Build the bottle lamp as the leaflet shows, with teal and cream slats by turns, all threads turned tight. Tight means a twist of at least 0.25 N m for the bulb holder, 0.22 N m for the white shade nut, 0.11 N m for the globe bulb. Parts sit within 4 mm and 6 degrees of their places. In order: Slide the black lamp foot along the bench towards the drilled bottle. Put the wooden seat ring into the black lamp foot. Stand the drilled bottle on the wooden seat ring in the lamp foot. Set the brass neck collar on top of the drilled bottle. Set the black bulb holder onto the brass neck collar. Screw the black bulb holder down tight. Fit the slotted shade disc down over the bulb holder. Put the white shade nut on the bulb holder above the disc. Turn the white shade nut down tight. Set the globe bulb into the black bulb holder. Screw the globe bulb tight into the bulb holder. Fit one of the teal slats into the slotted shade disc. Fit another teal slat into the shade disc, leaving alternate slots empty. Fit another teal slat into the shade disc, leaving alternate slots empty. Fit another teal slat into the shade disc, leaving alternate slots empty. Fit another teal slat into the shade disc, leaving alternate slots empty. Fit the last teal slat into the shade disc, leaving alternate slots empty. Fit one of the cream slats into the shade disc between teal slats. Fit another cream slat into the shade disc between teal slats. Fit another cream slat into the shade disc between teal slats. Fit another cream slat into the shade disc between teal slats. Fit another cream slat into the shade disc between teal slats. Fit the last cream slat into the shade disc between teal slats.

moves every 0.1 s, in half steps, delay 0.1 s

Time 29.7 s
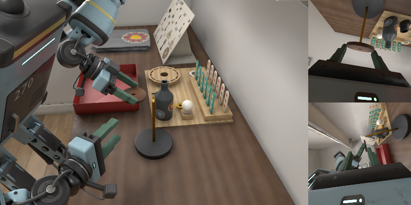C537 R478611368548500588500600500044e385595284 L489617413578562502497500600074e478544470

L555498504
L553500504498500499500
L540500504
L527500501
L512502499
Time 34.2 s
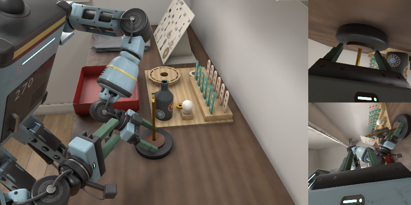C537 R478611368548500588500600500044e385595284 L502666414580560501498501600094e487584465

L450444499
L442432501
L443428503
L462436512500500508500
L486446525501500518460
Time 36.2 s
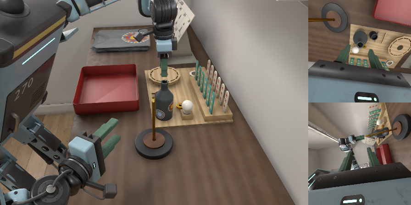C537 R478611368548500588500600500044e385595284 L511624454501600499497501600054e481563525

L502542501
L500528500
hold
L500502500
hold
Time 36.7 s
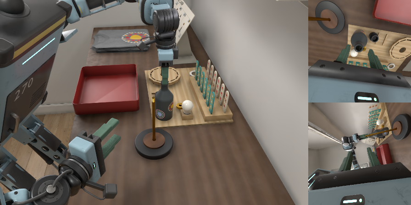C537 R478611368548500588500600500044e385595284 L512630454500600500497500600054e481566525

hold
L500510500
L499520498
L499532498e504506493
L501536498
L501530498
L501522498501500502500
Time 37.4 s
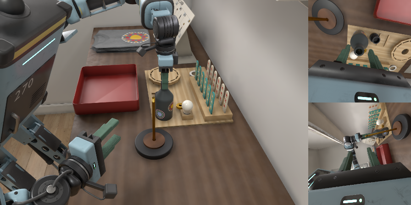C537 R478611368548500588500600500044e385595284 L512636454500600500497500600054e482568524

L500512500
L500504500
hold
L500500500500502500463
hold
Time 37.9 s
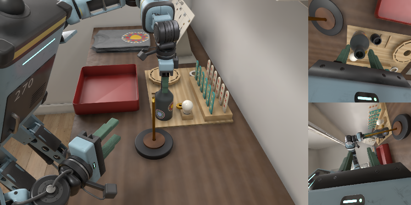C537 R478611368548500588500600500044e385595284 L512639454499600500497500600053e483570523

hold
hold
hold
hold
L499486498
L497468495500502500500
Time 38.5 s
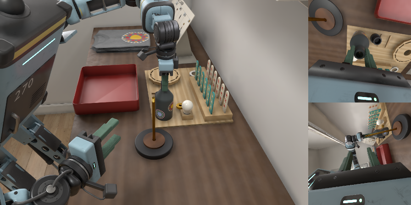C537 R478611368548500588500600500044e385595284 L512639454499600500498500600029e483570523

L488448480499508498500
L480434466499514498500
L473422455500518500500e502458468
L470420450500522500500e502456462
L469420446500524500500e503458456
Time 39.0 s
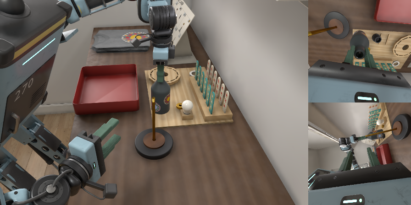C537 R478611368548500588500600500044e385595284 L506621444500600500511500599029e483561517

L469420446500524500500e501460456
L469420446500524500500e498460455
L469420446500524500500e496460454
L469420446500522500500e495462450
L469420446499522498500e493464450
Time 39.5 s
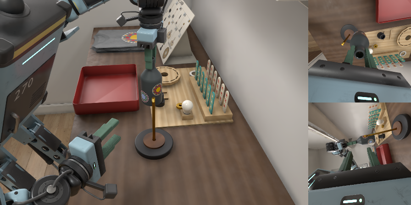C537 R478611368548500588500600500044e385595284 L498599430500600501533500594029e482550504

L470426450500522500500e491468453
L473434455500520500500e488468456
L483454467500514500500e489476468
L488470480498508501500
L495484491
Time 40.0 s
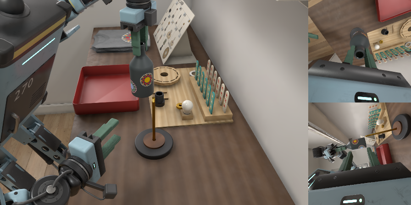C537 R478611368548500588500600500044e385595284 L492585420500600501546499589029e480543495

hold
hold
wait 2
L509498495
L520498490
L533498483502500501500
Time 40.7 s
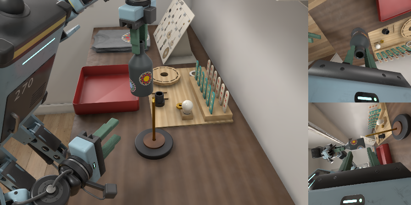C537 R478611368548500588500600500044e385595284 L493584418499600500547500588029e480543492

L540498479
L534500480
L524500487500500500500
L511502493
L503506497e499498498
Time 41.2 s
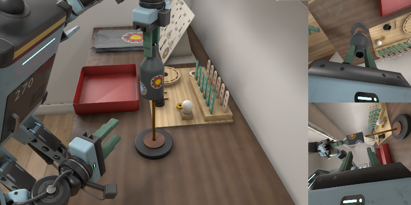C537 R478611368548500588500600500044e385595284 L501584414498600501547500588029e481545486

L500510500e500498500
L500512500e501502504
L500514500
L500514500
L500526500
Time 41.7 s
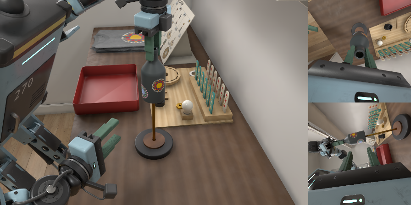C537 R478611368548500588500600500044e385595284 L502587414499600501547500588029e482546486

L500538500
L500554500
L498566501e511526510
L501574502e512530507
L500574500e512530505
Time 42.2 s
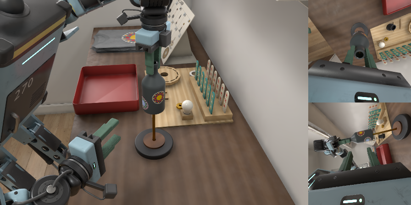C537 R478611368548500588500600500044e385595284 L502599414499600501547500588029e484551488

L500574500e512532505
L498574501e512536505
L500572500501500502500e511536501
L500572500e510534497
L500562500e507528502
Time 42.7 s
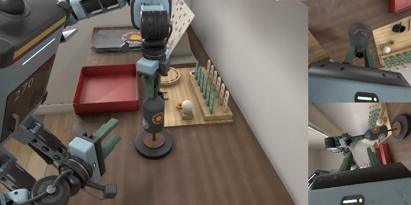C537 R478611368548500588500600500044e385595284 L502622414498600501547500588029e488562488

L500552500e506526500
L500538500e504518499
L498528501
L498514501
L500504500
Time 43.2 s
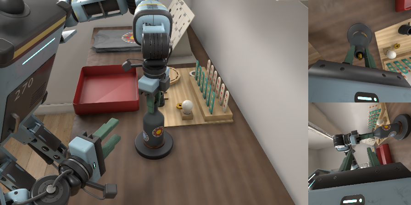C537 R478611368548500588500600500044e385595284 L502634414498600501547500588029e489567488

hold
hold
L500498500
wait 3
L500500500500500500519
hold
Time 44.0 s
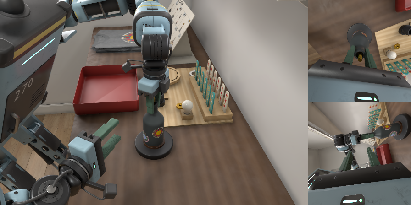C537 R478611368548500588500600500044e385595284 L502634414498600501547500588038e489567488

hold
hold
L500494500
L500480500
L502460499
L502440501
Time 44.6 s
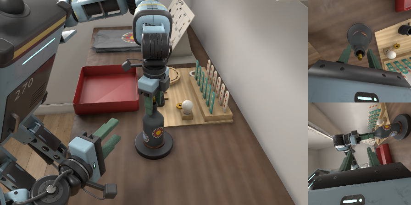C537 R478611368548500588500600500044e385595284 L502632414498600501547500588048e489566488

L505430509e490462511
L513440525
L522458544499500498504
L532480558
L536504563
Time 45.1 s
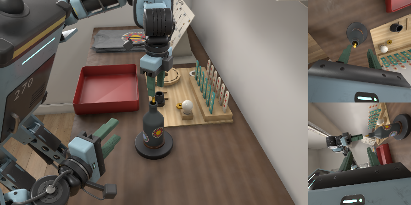C537 R478611368548500588500600500044e385595284 L505616421499600501547500588052e487559496

L535536561e499520552
L532560558500500500500e500528548
L532574558e500536548
L533580560e500540546
L534582557499500498500e498542540
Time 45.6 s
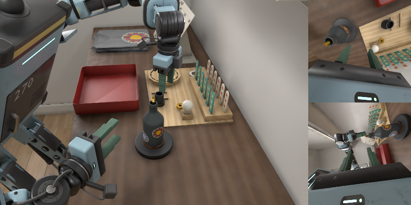C537 R478611368548500588500600500044e385595284 L514629437499600501547500588052e487568509

L532584558e496544540
L532580558e495538535
L533582560e494542533
L535576561498500499500e492538533
L536572563e492538531
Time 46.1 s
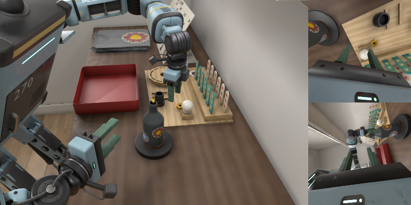C537 R478611368548500588500600500044e385595284 L522649452500600501547500588052e486577517

L535560559e490528525
L527552547
L516540527
L505532511
L503512503
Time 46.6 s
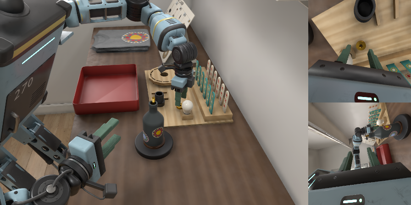C537 R478611368548500588500600500044e385595285 L530665465500600500547500588052e484585522

L500502500
hold
hold
L500510500
L498522501
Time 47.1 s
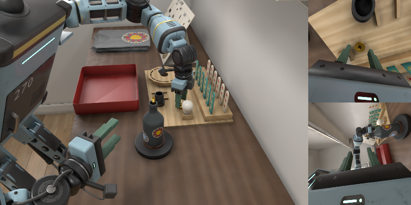C537 R478611368548500588500600500044e385595285 L530667466500600500547500588052e484586522

L496526501
L498520501
L500512500
hold
hold
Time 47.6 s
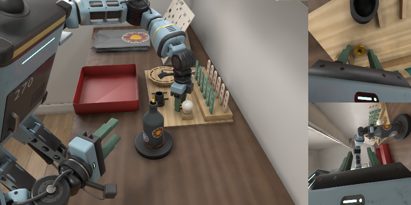C537 R478611368548500588500600500044e385595285 L529672466500600500547500588052e484589521

L500500500500500500471
hold
hold
hold
hold
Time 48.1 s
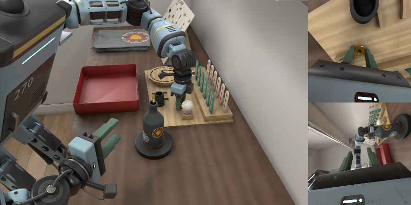C537 R478611368548500588500600500044e385595285 L529672466500600500547500588033e485589521

hold
L500482500
L500462500
L496438493e498466509
L488424485e498458507
L478412471e498452501
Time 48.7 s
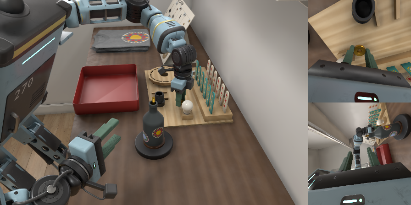C537 R478611368548500588500600500044e385595284 L529663465500600500547500588033e484582523

L470410456
L463416446
L459420441
L458424437
L455428431e508458461
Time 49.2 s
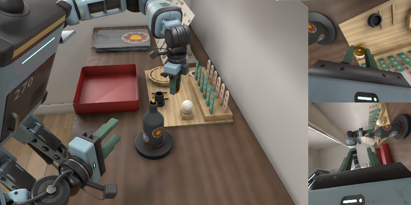C537 R478611368548500588500600500044e385595285 L521642453500600500547500588033e485573520

L452434430e506454453
L450438429
L449440427
L449446425500500500500
L449462425
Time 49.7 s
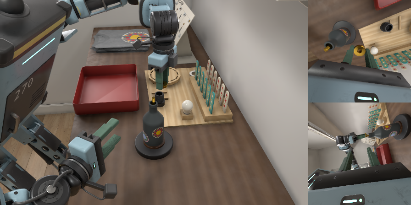C537 R478611368548500588500600500044e385595284 L508624434500600500547500588033e486563508

L452476428e502480437
L462488444e499482451
L474494464
L489496482
hold
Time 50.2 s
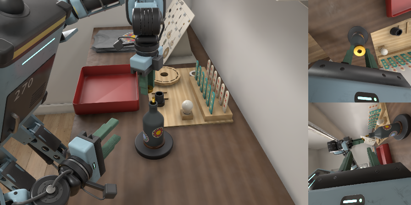C537 R478611368548500588500600500044e385595284 L497617417500600500547500588033e487558493

L500500500
hold
hold
hold
L511500495
L522500490
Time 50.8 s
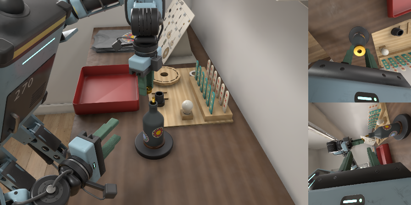C537 R478611368548500588500600500044e385595284 L497617417500600500547500588033e487558493

L525500487501500502500
L522500488
L512502492
L503504497
L500508500
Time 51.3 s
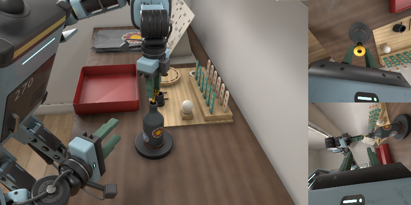C537 R478611368548500588500600500044e385595284 L502618414499600500547500588033e487560490

L500510500
L500512500
L500512500
L501516502
L501518502
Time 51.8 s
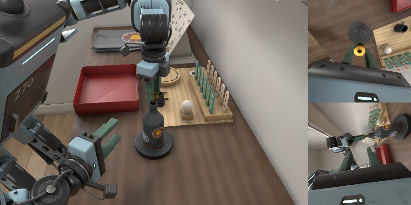C537 R478611368548500588500600500044e385595284 L502621414499600500547500588033e488562490

L500520500
L499520498e501506498
L499520498e500502500
L500518500
hold
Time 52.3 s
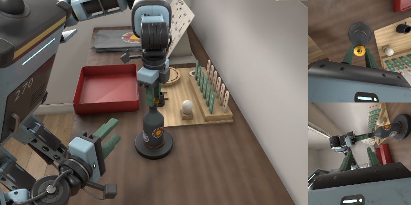C537 R478611368548500588500600500044e385595284 L502627414499600500547500588033e488564489

hold
hold
L500502500500500500519
hold
hold
hold
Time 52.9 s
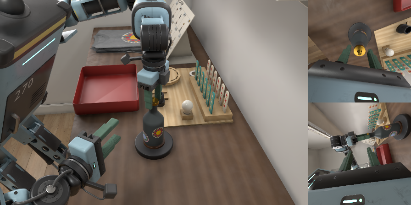C537 R478611368548500588500600500044e385595284 L502627414499600500547500588052e488564489

L500496500
L500484500
L501468502
L502458508500498500500
L501456520500496500500
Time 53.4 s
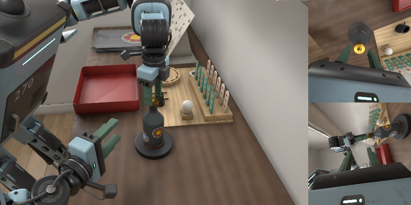C537 R478611368548500588500600500044e385595284 L502623414499600500547500588052e488563490

L504466545500488500500e493480543
L507480571502482499506e491482565
L509500589500478500500e489494582
L510516597500476500500e486506593
L511530601500474500500e483516592
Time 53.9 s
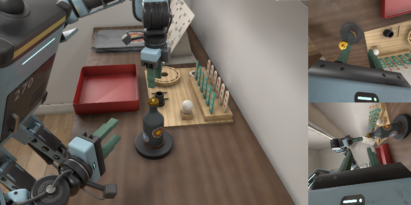C537 R478611368548500588500600500044e385595284 L504618434500600500532500595052e485559509

L510538599502474499500e481522584
L509544595500476500500e476524581
L510550592500476500500e473528578
L509554587500478500500e472530572
L507562581500480500500
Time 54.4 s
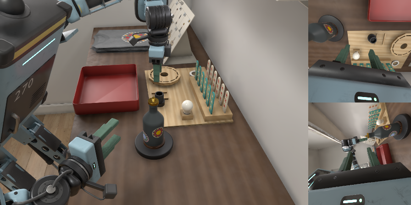C537 R478611368548500588500600500044e385595284 L506631459500600499509501600058e478566531

L507572571502482499500
L507580556502484499500
L504580538500490500500
L502576524500494500500e498526507
L503560510
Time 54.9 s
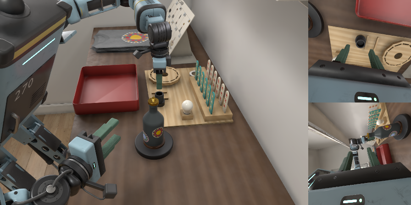C537 R478611368548500588500600500044e385595284 L507649473500600500498500600058e474575539

L501540502
L498522499
hold
L500500500
hold
hold
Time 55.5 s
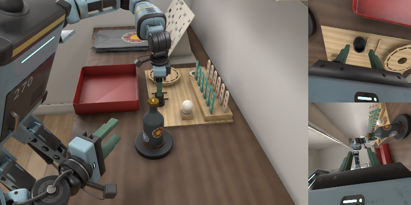C537 R478611368548500588500600500044e385594285 L507657473500600500497500600058e475578539

hold
L502512499
L502526499
L502538499
L502542499
L500538500
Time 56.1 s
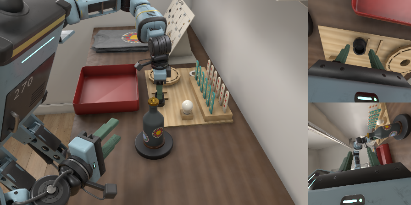C537 R478611368548500588500600500044e385594285 L508663473500600500497500600058e476581538

L502530499498500501500
L500516500
L500504500500500500500
hold
hold
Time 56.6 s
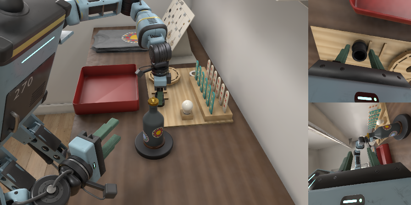C537 R478611368548500588500600500044e385594285 L508668473500600500497500600058e476583537

L500500500500500500473
hold
hold
hold
hold
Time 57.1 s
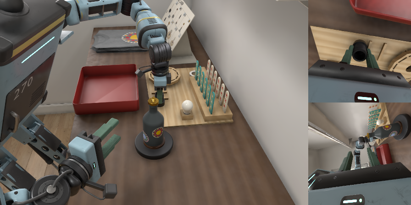C537 R478611368548500588500600500044e385594285 L508668473500600500497500600037e476583537

hold
L499482498
L498462492500498500500
L495440474500494500500e505468495
L491424459500490500500e513462478
L487412445501488502500e515460471
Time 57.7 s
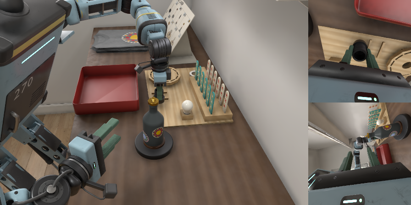C537 R478611368548500588500600500044e385595284 L507661471500600499495501600037e477580537

L490408439500486500500e517454462
L486416433502484499500
L485418428500482500500
L484422424501482502500
L483424422501482502500e517456433
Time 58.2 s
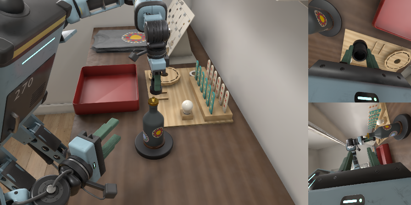C537 R478611368548500588500600500044e385595285 L504637454500600500481500598037e481569526

L483426420500482500500e512450430
L482428418500480500500
L483428415500480500500
L483436415500480500500
L482446412500480500500e498464418
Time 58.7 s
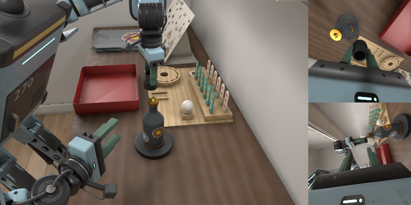C537 R478611368548500588500600500044e385595284 L499617432500600500463500593037e485557507

L480462412500480500500e496470414
L485484428499482498500
L488504449499488498500
L495520472498494501500
L499526488498496501500
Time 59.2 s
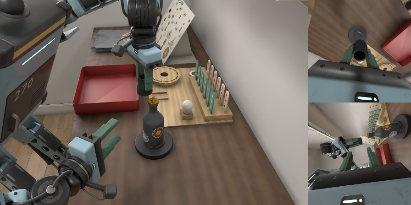C537 R478611368548500588500600500044e385595284 L495610411500600500448500586037e485552486

L499518498
L500506500
hold
hold
hold
L507500504
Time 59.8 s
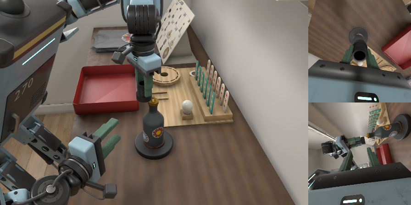C537 R478611368548500588500600500044e385595284 L495613410500600500447500585037e485554486

L515500510
L525498516
L529498517
L525500514
L517500510e499496504
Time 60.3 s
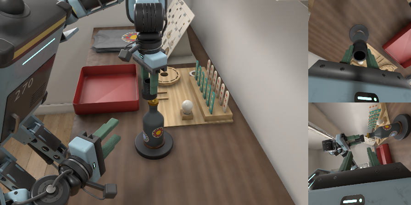C537 R478611368548500588500600500044e385595284 L500613413500600499447500585037e486555489

L510502506
L504504501
L500510500501500502500
L500510500
L500512500
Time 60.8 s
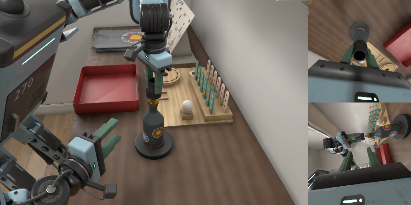C537 R478611368548500588500600500044e385595284 L502614414500600500447500585037e486555489

L500512500
L500512500
L500510500
hold
hold
